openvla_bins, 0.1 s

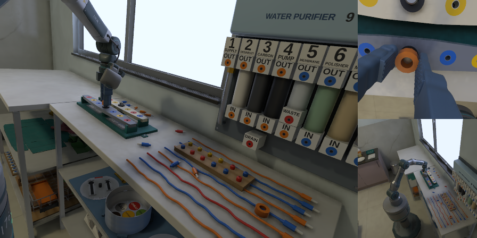R -326 -74 919, -14 93 32, 56 35 -75, 30. Base. Camera 1197, 15 -93 -33

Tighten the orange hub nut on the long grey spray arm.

126 128 127 123 163 141 58 128 128 128
